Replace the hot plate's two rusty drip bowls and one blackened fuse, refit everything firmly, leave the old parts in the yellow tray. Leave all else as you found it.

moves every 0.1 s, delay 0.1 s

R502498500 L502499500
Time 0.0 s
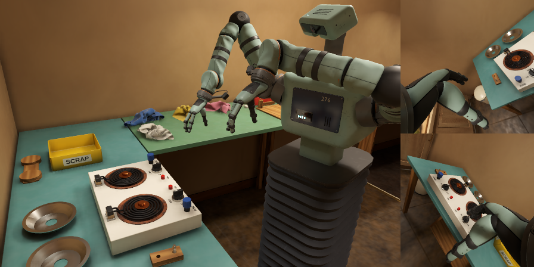C522 R497611537501600500427501432081t513490603i520589604m505590605e542511592 L529572441500600500574500568081t513510603i520411604m505411605e607539413

hold
Li501500500
Lm501500500
Li502500500m502500500
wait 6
Ri501500500
Rm501500500
Ri502500500m502500500
hold
hold
hold
hold
hold
R500498500
R496496500499501502500
R490492501498502504500e499507511
R484488502497503506500e500510516
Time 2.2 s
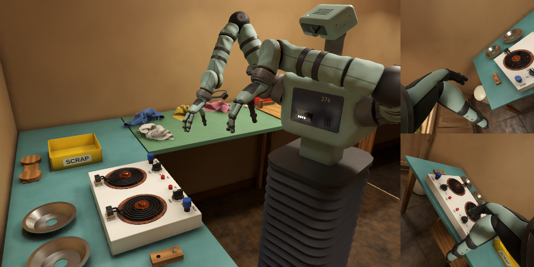C522 R494609537499600499426498433081t513490603i520589604m505590605e542513595 L529572441500600500574500568081t513510603i520411604m505411605e607539413

R478485502496503507500e499514521
R475483502496504507500e497519524
R473483502496504506500e494524526
R474485500497502504500e490529526
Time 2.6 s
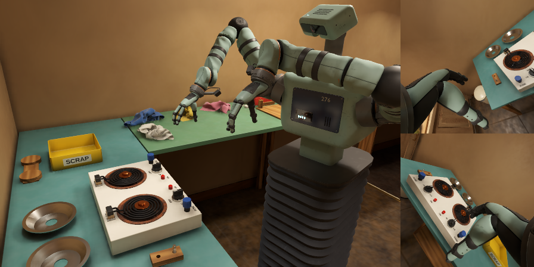C522 R484604538490599494423488437081t513490603i520589604m505590605e542518602 L529572441500600500574500568081t513510603i520411604m505411605e607539413

R477487496498500502500e486533523
R482490491498496500500e482535518
R488492483498492497500e477535511
R494491475499487495500e473532503
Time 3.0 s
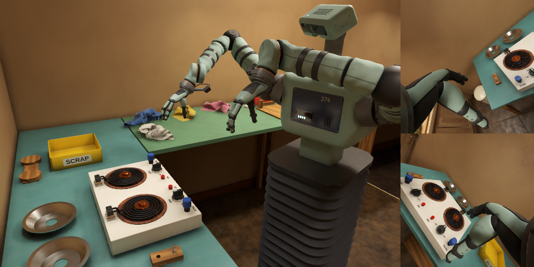C522 R474599534491599489426486434081t513490603i520589604m505590605e533535612 L529572441500600500574500568081t513510603i520411604m505411605e607539413

R501488467500481495500e471527495
R508485461500476496500e470521488
R514480458499473497500e471515482
R519475457498470499500e473508478 L502498500
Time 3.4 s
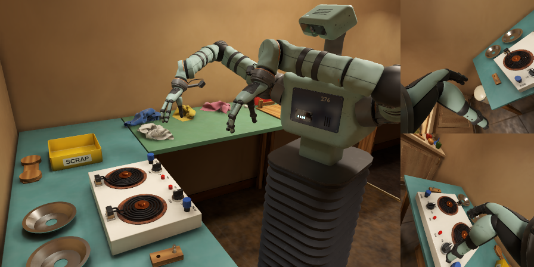C522 R476594517502599488452490413081t513490603i520589604m505590605e520545608 L529572441500600500574500568081t513510603i520411604m505411605e607539413

R522472459498469501500e476501475
R524469464497471502500e480495474
R524468469497473504500e485492476
R522470475496476504500e489490479
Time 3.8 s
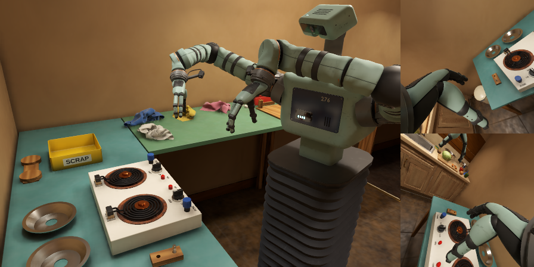C522 R485583503505599487490487401081t513490603i520589604m505590605e513544599 L529572441500600500574500568081t513510603i520411604m505411605e607539413

R519474480496480504500e492490482
R515479486497485503500e495491486
R511486492498491502500
R506492496499495501500
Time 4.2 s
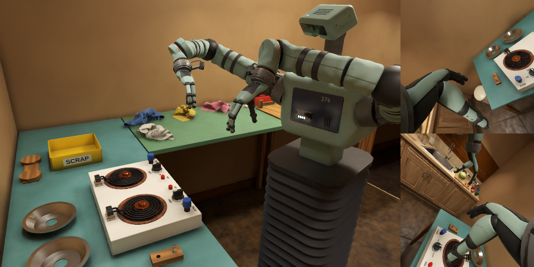C522 R492573494504599483520483403081t513490603i520589604m505590605e509540591 L529572441500600500574500568081t513510603i520411604m505411605e607539413

hold
hold
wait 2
R503498500
R504497500
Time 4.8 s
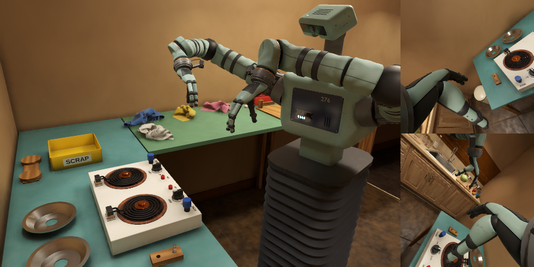C522 R492572494504598483521483404081t513490603i520589604m505590605e509540591 L529572441500600500574500568081t513510603i520411604m505411605e607539413

hold
hold
hold
L503499499
L506500495500503498500
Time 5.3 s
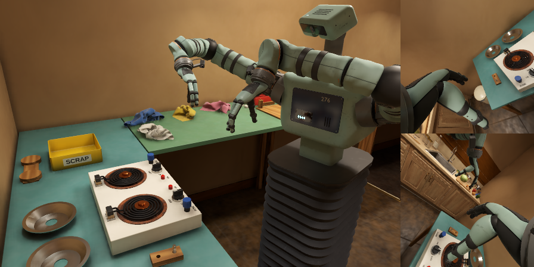C522 R493572494504598483521483404081t513490603i520589604m505590605e509540591 L529572441500600500574500568081t513510603i520411604m505411605e607539412

L511502489500506494500e510498494
L518503483501509491500e517495491
L524504478503513490500e524496487
L529505474504517489500e532495485
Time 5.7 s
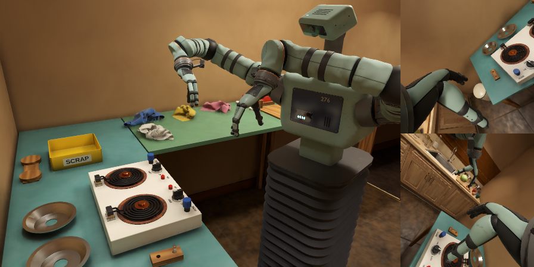C522 R493572494504598483521483404081t513490603i520589604m505590605e509540591 L534573436508600500579493561081t513510603i520411604m505411605e612538410

L534504472505520489500e536494486
L538503471507522491500e542495486
L540501470508524494500e546496488
L540500471508524499500e549499490
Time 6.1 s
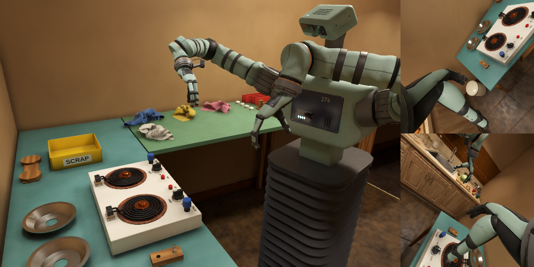C522 R493572494504598483521483404081t513490603i520589604m505590605e509539591 L550576423525597504592475530081t513510603i520411604m505411605e634535402

L539498472509524504500e550499494
L538497474508523508500e551501497
L535495475506520512500e549504500
L531494477504517515500e546504504
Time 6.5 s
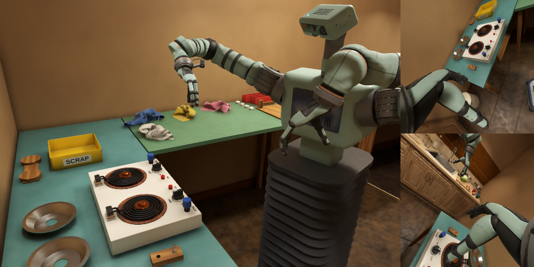C522 R493572494504598483521483404081t513490603i520589604m505590605e509539591 L567575411518598507598482493081t513510603i520411604m505411605e657536401

L527494479501514517500e542506506
L523494481499510517500e536506507
L519494484498507515500e529505507
L515495487498505512500e522505506
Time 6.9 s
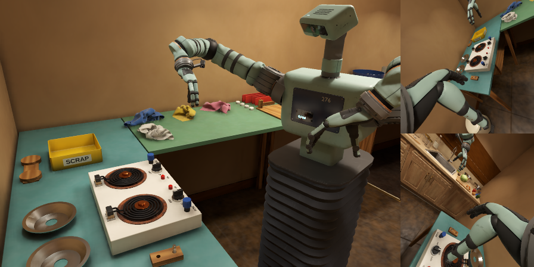C522 R493572494504598483521483404081t513490603i520589604m505590605e509539591 L576574402497600508597505476081t513510603i520411604m505411605e671538403

L511496491498503508500e514505504
L506497495499501504500e507501503
Le501499501
hold
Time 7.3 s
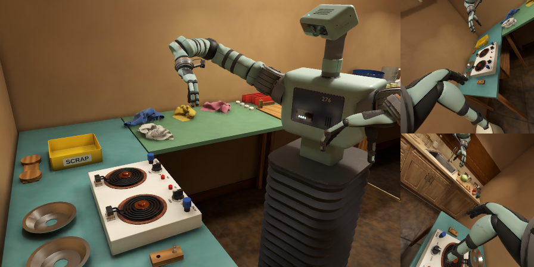C522 R493572494504598483521483404081t513490603i520589604m505590605e509539591 L580572398483598506594517471081t513510603i520411604m505411605e679539405

hold
hold
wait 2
L502498501
L502497502
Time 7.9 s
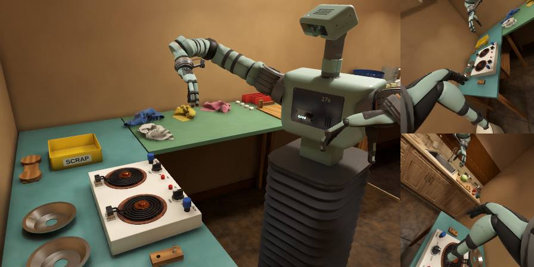C522 R493572494504598483521483404081t513490603i520589604m505590605e509539591 L580572398484599506594517471081t513510603i520411604m505411605e679539405

hold
hold
hold
B502498498
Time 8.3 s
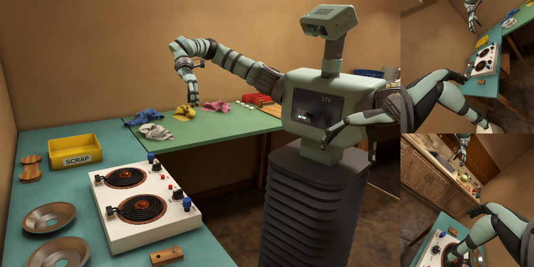C522 R493572494504598483521483404081t513490603i520589604m505590605e509539591 L581572398484599506594517471081t513510603i520411604m505411605e679539406

B508491494
B516482488
B524474482
B530467477
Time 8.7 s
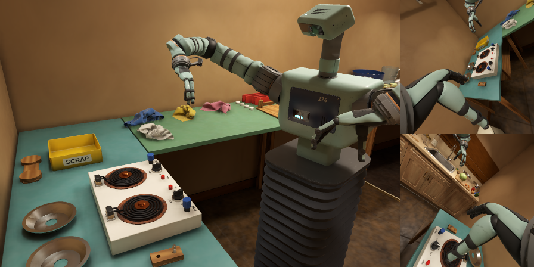C522 R485571499503599483518483403081t513490603i520589604m505590605e502540596 L569572400483598506593518467081t513510603i520411604m505411605e665539404

B535461473
B539456470
B541453468
B542452467
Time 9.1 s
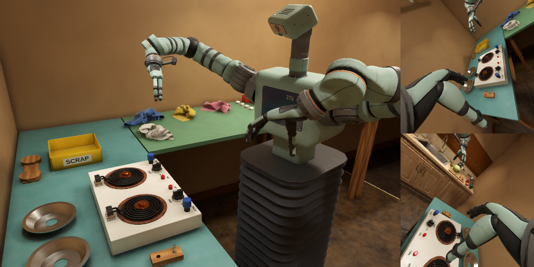C522 R459572512502599483510483402081t513490603i520589604m505590605e489540605 L535572407485599508590517460081t513510603i520411604m505411605e639539403

L503498502 B541453467
B539456469
B535460472
B531466476
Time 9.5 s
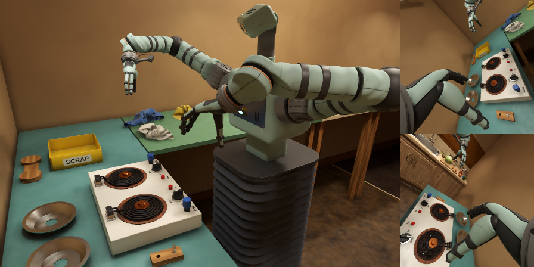C522 R429572534501598483500483402081t513490603i520589604m505590605e468539625 L494572421486599509585517451081t513510603i520411604m505411605e592539406

B524473481
L506499498500500501500 B517481487
B510489493
L506498498
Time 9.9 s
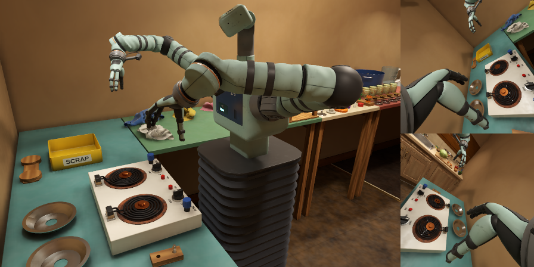C522 R418572543500598482496482402081t513490603i520589604m505590605e461539632 L478572428486599509583517447081t513510603i520411604m505411605e578539409

hold
hold
hold
hold
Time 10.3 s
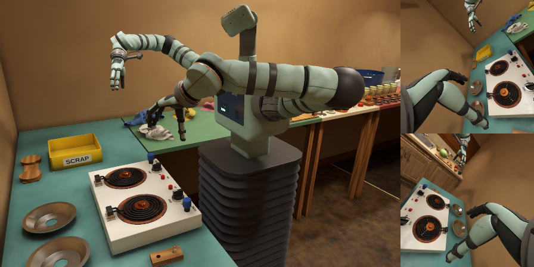C522 R420571542499598483495483402081t513490603i520589604m505590605e460539632 L479572427485598510583518447081t513510603i520411604m505411605e575539409

hold
hold
hold
hold
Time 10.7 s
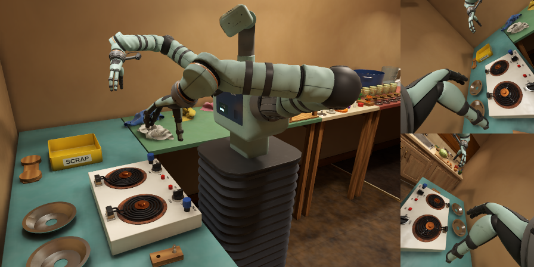C522 R418572543500598483495483402081t513490603i520589604m505590605e460539632 L478572427486599509583517447081t513510603i520411604m505411605e575539409

hold
R501500500 L501500500
R500506500e496512500 L499506500e497512497
R499513500e494523500 L499512501e496523495
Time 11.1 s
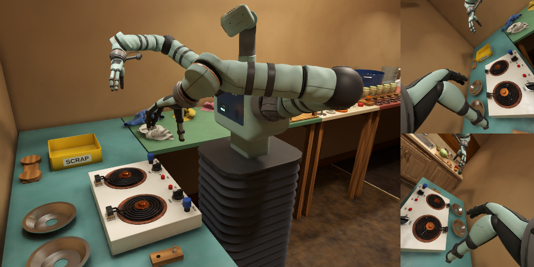C522 R419573543499598483495483402081t513490603i520589604m505590605e459541632 L478573427485598510583517447081t513510603i520411604m505411605e575541408

R499519500e493530500 L500518500e497530494
R500522500500500499500e494530501 L500522500e497531494
R501522501e495527501 L501523500e498528495
R501517501e497523501 L502518500500500500500e498523497
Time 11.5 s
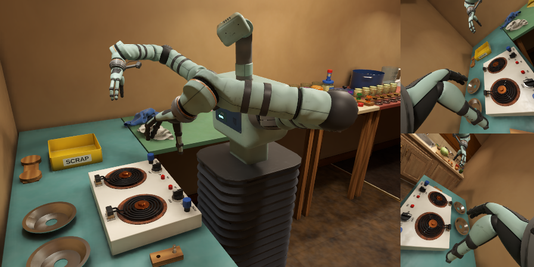C522 R418584542500599483495483402081t513490603i520589604m505590605e457554633 L477583427486599509583517447081t513510603i520411604m505411605e574554406

R502517501e496524500 L502517501e497523497
R502518501e496524500 L501517501e497524497
R500518500e496523499 L500518500501500500500e497524497
R500518500e496525499 L500518500e497525497
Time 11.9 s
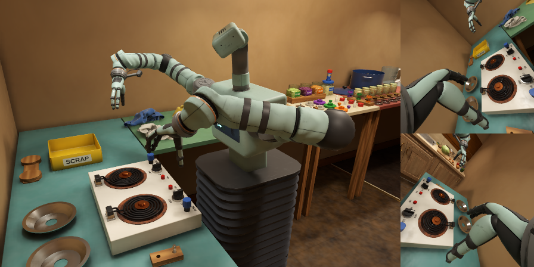C522 R418592543500599483495483402081t513490603i520589604m505590605e456564633 L478592427486599510583517447081t513510603i520411604m505411605e574564405

R501519500e496526500 L501520500e497526497
R502520500e496525500 L502520501e498525497
R502517501e497523500 L502517501e498523497
R502516502e497522500 L502516501e497522498
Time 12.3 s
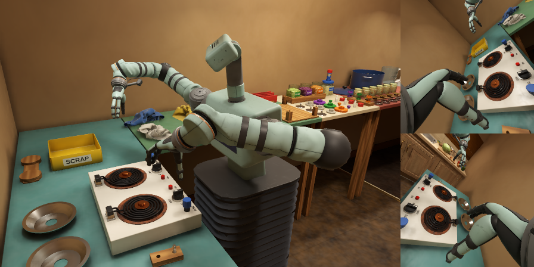C522 R418601542500599483495483402081t513490603i520589604m505590605e455575634 L477601427486598510583517447081t513510603i520411604m505411605e573575404

R502516501e497523499 L502516501e497522498
R501515501e497523499 L502515501e497523498
R502511501e497522499 L502511501e497523498
R503504501500500501500e499514500 L503504501499500500500e498515498
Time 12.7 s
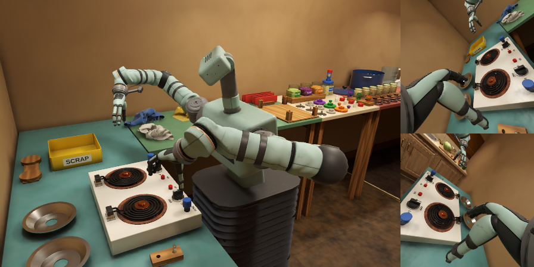C522 R418608543500599483495483402081t513490603i520589604m505590605e454585634 L478608427486598510583517447081t513510603i520411604m505411605e573585403

R503498501 L503498502
L503497502500500501500
L502500501
hold
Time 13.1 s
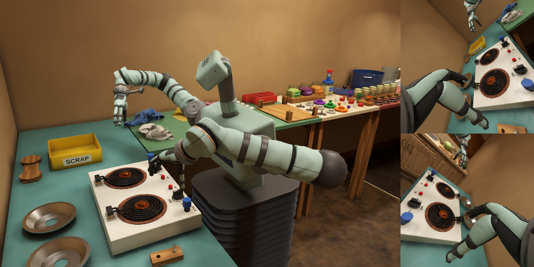C522 R419608543499599483495483402081t513490603i520589604m505590605e455585634 L479608428485598509583518447081t513510603i520411604m505411605e574586404

hold
R497503493500502500500t500505501i500492501m500494500 L493502501500500499500t500499500i500503501
R495505484501504500500t500511501i500486501m500489500 L487505504t500486503i500509503m500507501
R491508472502506499500t500512501i500487500m500488500 L477510506499500498500t500499501i500503501m500502500
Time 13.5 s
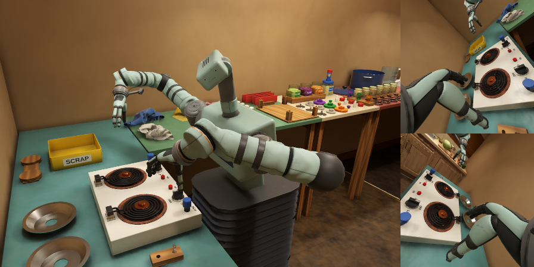C522 R418609539499599484492484402075t513495604i520580606m505584605e451588632 L475609428486599509583517447081t513507604i520414605m505412606e570588402

R487511462502509499500t500512500i500489500m500488500 L467513508498500498500t500501500m500502500
R485514455502511499500t500511500i500488500m500488500 L460516509498500498500t500504499
R485514452502512499500t500512500i500489500m500488500 L458517511498500497500t500501500
R485514451502513500500t500511500i500495500m500490500 L457517512498500497500
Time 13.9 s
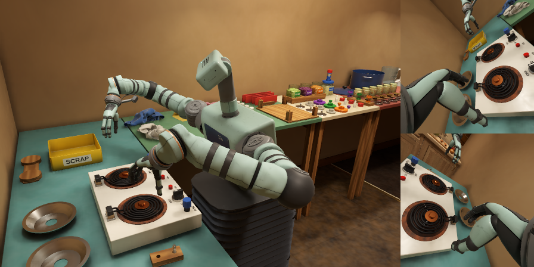C522 R412615523500599487479487403049t513508605i520567605m505570605e439593621 L461615431490599507584512447080t513507604i520415606m505414606e555595398

R485514452502513500500t500504500i500497500m500495500 L457517512498500498500
R485514452502512500500t500503500m500497500 L458517512498500498500
R485514452503512500500t500504499i500497499m500497499 L458517511497500498500
R485514451503513500500t501517496i499490498m500491497 L457518511497500498500e453507516
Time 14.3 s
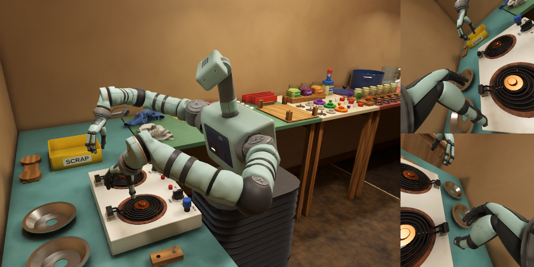C522 R404621502499600492461492408035t513515605i520563605m505563605e427597600 L442623436495600505584506446080t513507604i520415606m505414606e532601399

R484514451502513500500t500503500i500498500m500498500 L457518511498499498500
R484514452502512500500t500496501i500503501m500503501 L460516511498499499500
R485514453502512500500 L464514510498500499500
R486513454502512500500 L474510507498500499500
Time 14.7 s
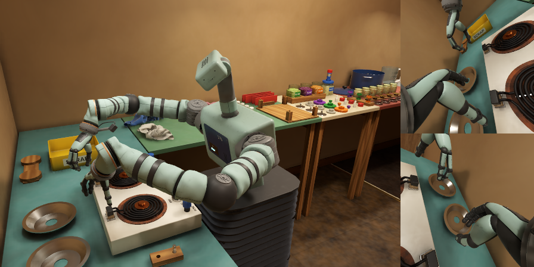C522 R397628480500600497445497417029t513519604i520561605m505561605e423598576 L423631441500600502584501446080t513507604i520415606m505414606e513604407

R487512458502511500500 L484506504
R491509469501508500500 L493501503
R495505480500505501500 L499499502
R497502491500503501500
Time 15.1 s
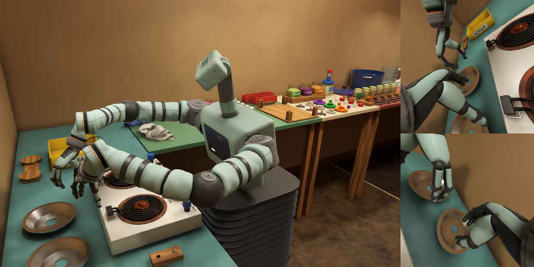C522 R392634463501600500433501426033t513517605i520562605m505562605e426599552 L416634442500600500584500446080t513507604i520415606m505414606e505605413

L501499501500500500500
hold
hold
hold
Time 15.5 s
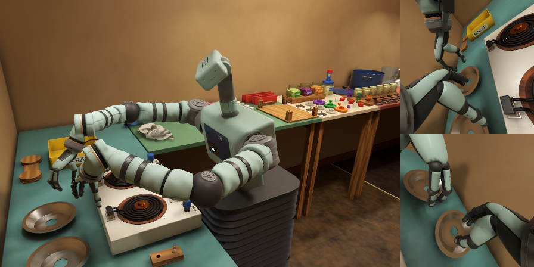C522 R391634462500600500432500426033t513517605i520562605m505562605e427600551 L416634442500600501584500446080t513507604i520415606m505414606e505605413

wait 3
R501499503
R500499503
hold
R501498501
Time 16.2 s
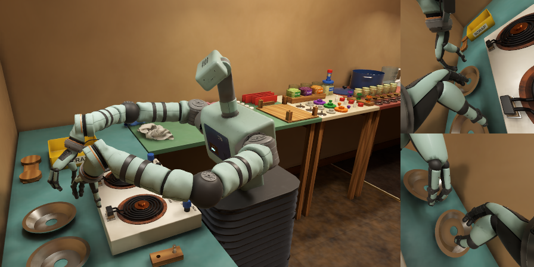C522 R391634463500600500432500426033t513517605i520562605m505562605e426600552 L416634442500600501584500446080t513507604i520415606m505414606e505605413

hold
B500501499
B496506491
B490517476
L504497500 B485529459
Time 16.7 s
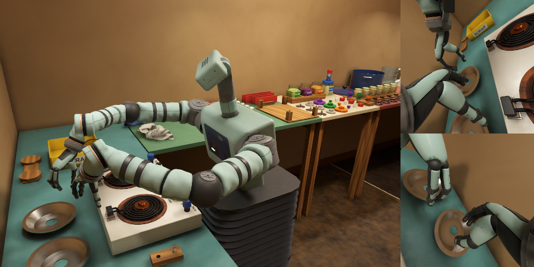C522 R390634465501600500431500428033t513517605i520562605m505562605e430600554 L415635444501600500583499444080t513507604i520415606m505414606e504605412

B481539446
B477545439
B476547436
B478546438
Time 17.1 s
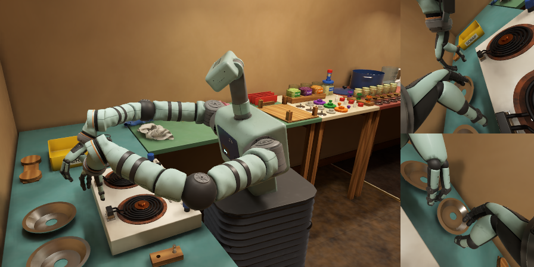C522 R398634480500600500420500440033t513517605i520562605m505562605e452600561 L419634455500600500572500431080t513507604i520415606m505414606e499605408

B480541444
B484531456
B490520472
B496508489
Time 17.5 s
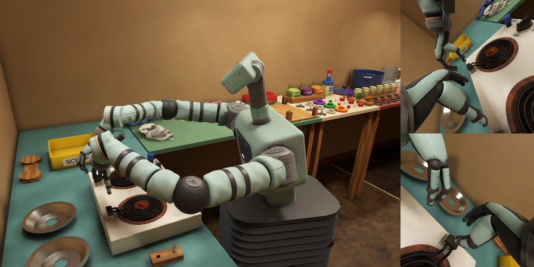C522 R404634491500600500412500453033t513517605i520562605m505562605e467600564 L422634463501600501562500421080t513507604i520415606m505414606e495605407

hold
hold
hold
hold
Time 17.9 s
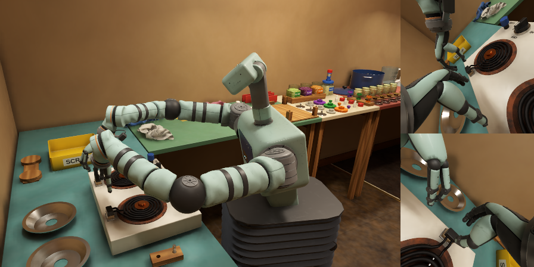C522 R404634494501600500411500455033t513517605i520562605m505562605e469600564 L421634465501600500560500420080t513507604i520415606m505414606e494605407

hold
hold
R501499501
hold
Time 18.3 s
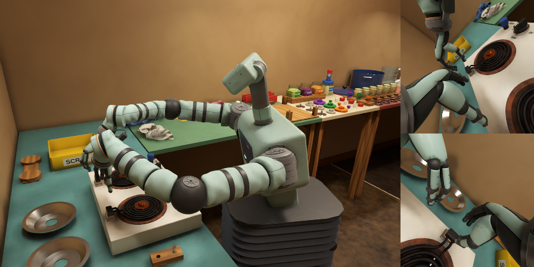C522 R405634493500600500411500455033t513517605i520562605m505562605e469600564 L422634465501600500560500420080t513507604i520415606m505414606e494605407

hold
R502503502 L502507501
R503509503 L503516502
R502516503 L502523503
